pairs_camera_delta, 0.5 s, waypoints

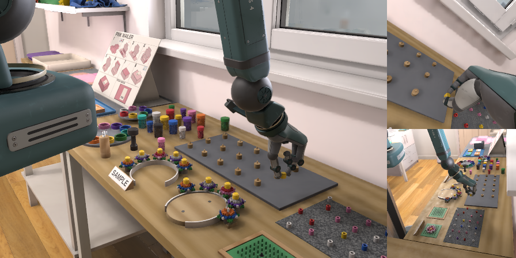R 199 94 875, -3 90 43, 92 -14 37, 3, tips 15 34 124, 16 60 125, 7 44 69. Camera 1207, -1 -94 -34

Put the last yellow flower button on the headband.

position x=-100 y=+28 z=-66 rotation rx=-0.1 ry=+0.9 rz=+0.5 grip=-3 thumb thumb_x=+0 thumb_y=+2 thumb_z=+0 index index_x=+0 index_y=-2 index_z=-1 middle middle_x=+0 middle_y=+0 middle_z=+0
